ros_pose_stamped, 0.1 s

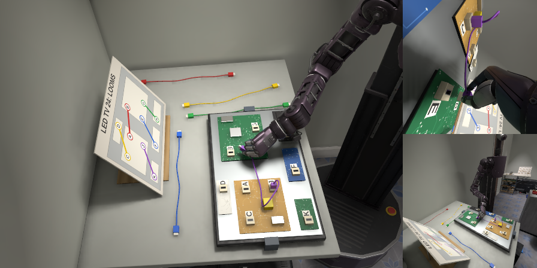R 388 -378 80, 11 -76 -64, 99 13 1, 1, tips 13 28 105, 14 48 106, 5 36 61, -8 34 50, -18 33 45. Base. Camera 1019 -71 1040, -50 -38 -78, -55 83 -6
pose: {position: {x: 0.3883, y: -0.3776, z: 0.0801}, orientation: {x: 0.598, y: 0.680, z: -0.275, w: 0.322}}
gripper: {position: 0.0011}
thumb: {thumb_x: 0.0128, thumb_y: 0.0281, thumb_z: 0.1048}
index: {index_x: 0.0139, index_y: 0.0478, index_z: 0.1061}
middle: {middle_x: 0.0048, middle_y: 0.0358, middle_z: 0.0610}
ring: {ring_x: -0.0082, ring_y: 0.0338, ring_z: 0.0495}
little: {little_x: -0.0176, little_y: 0.0326, little_z: 0.0453}
base: {forward: 0.0000, left: 0.0000, turn_left: 0.000}

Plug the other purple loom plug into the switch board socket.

pose: {position: {x: 0.3886, y: -0.3777, z: 0.0884}, orientation: {x: 0.599, y: 0.680, z: -0.275, w: 0.322}}
gripper: {position: 0.0000}
thumb: {thumb_x: 0.0136, thumb_y: 0.0395, thumb_z: 0.1015}
index: {index_x: 0.0154, index_y: 0.0367, index_z: 0.1023}
middle: {middle_x: 0.0047, middle_y: 0.0361, middle_z: 0.0604}
ring: {ring_x: -0.0082, ring_y: 0.0339, ring_z: 0.0496}
little: {little_x: -0.0173, little_y: 0.0326, little_z: 0.0461}
